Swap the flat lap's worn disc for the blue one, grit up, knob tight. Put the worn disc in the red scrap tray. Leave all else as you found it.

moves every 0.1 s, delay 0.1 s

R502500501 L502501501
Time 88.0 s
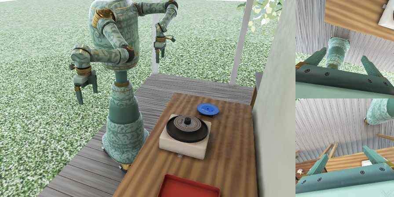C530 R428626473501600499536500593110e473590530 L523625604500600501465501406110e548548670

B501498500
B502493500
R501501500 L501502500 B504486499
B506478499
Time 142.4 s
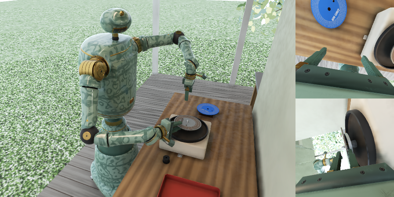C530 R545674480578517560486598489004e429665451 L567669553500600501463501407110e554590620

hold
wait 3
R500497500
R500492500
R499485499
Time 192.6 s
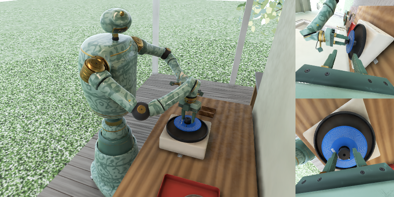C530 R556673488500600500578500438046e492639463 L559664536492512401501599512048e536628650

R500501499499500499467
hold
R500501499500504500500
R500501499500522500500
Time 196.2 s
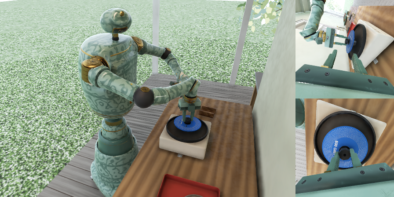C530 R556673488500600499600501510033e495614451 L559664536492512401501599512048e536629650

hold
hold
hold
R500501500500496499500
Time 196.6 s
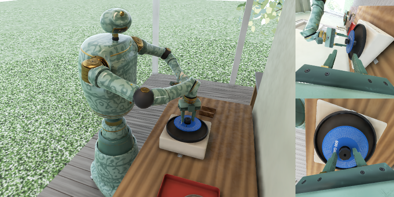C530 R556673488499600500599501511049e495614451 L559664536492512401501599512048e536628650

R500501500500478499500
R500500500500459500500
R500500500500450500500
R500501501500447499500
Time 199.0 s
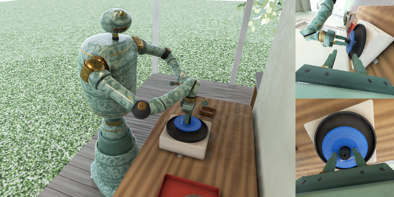C530 R556673488500600500474500404049e492635459 L559664536492512401501599512048e535628650

R499501500500470500500
R500501500500489500500
hold
R500501500500500500460
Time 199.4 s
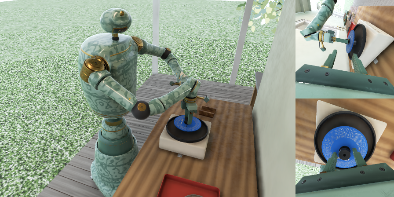C530 R556673488500600500511500401049e492635460 L559664536492512401501599512048e535628650

R499500500500500499460
R499500500500501499460
hold
R499500499499504500500
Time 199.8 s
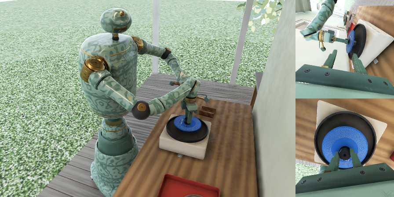C530 R556673488500600501510501401033e492636459 L559665536492512401501599512048e535628650

R499500500500522500500e501499500
R499501500500541500500
R499501500500551501500
R499501500500552501500
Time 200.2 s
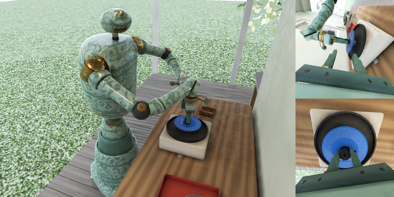C530 R556673488500600500470500405033e492634458 L559664536492512401501599512048e536628650

R499501500501552501500
R499501500501553501500
R499501501501552501500e502493497
R500501501501552501500
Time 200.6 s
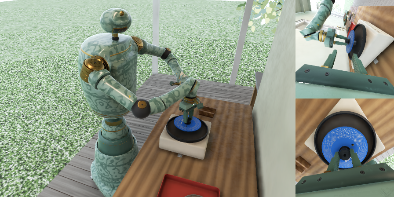C530 R556673488501600499411500454033e492630456 L559664536492512401501599512048e536628650

R500501501501552501500
R500501501501553501500
R500501501502553501500
R500501501502552501500
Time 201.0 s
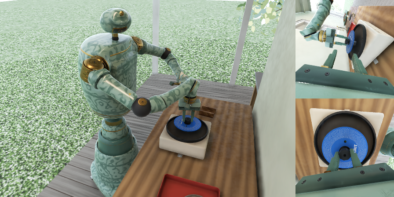C530 R556673488500600499405501531033e493627454 L559664536492512401501599512048e535628650

R500501501501553501500e501494498
R501501501501552501500
R501501501501552501500
R501501501501552501500
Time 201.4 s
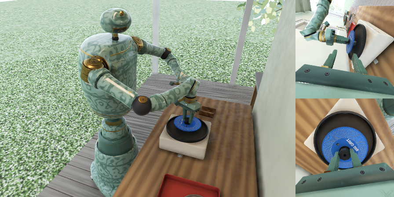C530 R556673488500600499454501589032e494624453 L559664536492512401501599512048e535628650

R501501501501553501500
R501501501502553500500
R501501501502552500500
R501502501502552500500
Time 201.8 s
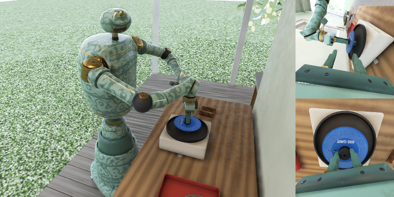C530 R556673488500600499530501595032e494619452 L559664536492512401501599512048e535628650

R501502500502553500500
R501502500502549500500e500495498
R501502500501531500500
hold
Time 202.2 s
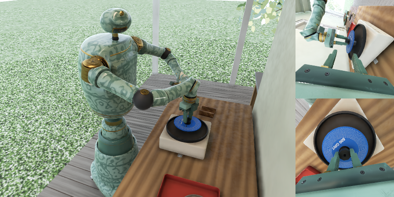C530 R556673488500600500585501553033e495616451 L559664536492512401501599512048e535628650

hold
hold
R500502500501503500532
hold
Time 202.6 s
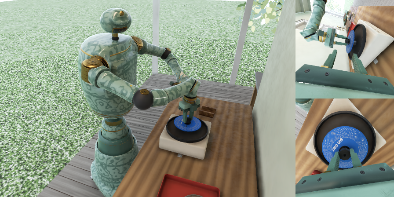C530 R556673488500600500587501550034e495616451 L559664536492512401501599512048e535628650

R500501500
hold
R500496500
R500489500
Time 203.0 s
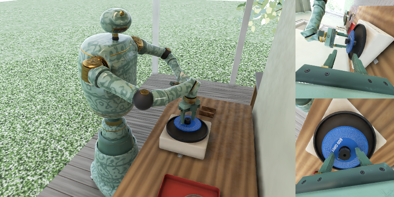C530 R556673488499600500588500548065e495616451 L559664536492512401501599512048e535628650

R496481499
R490474496
R481471490499500500500
R470474484
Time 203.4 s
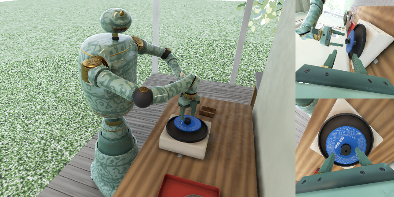C530 R553664487500600500588500547065e492609446 L559664536492512401501599512048e535628650

R463479481
R460481480
R464483482
R473487486e479493482
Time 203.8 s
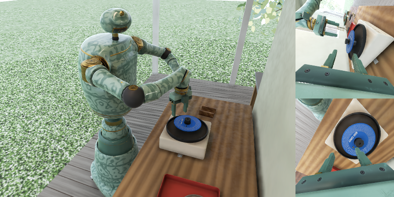C530 R538654479501600500588500547065e481603433 L559664536492512401501599512048e535628650

R484493491
R493498497
hold
hold
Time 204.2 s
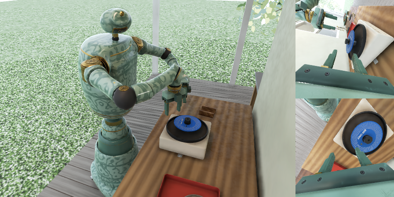C530 R532651476500600500588500547065e477602431 L559664536492512401501599512048e536628650

hold
hold
hold
hold
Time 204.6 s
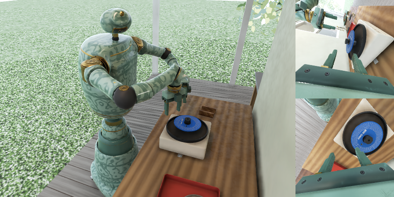C530 R532651476500600500588500547065e477602431 L559664536492512401501599512048e536628650

hold
hold
hold
hold
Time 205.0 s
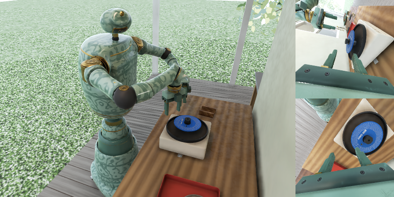C530 R532651477500600500588500547065e477602431 L559664536492512401501599512048e536628650

done
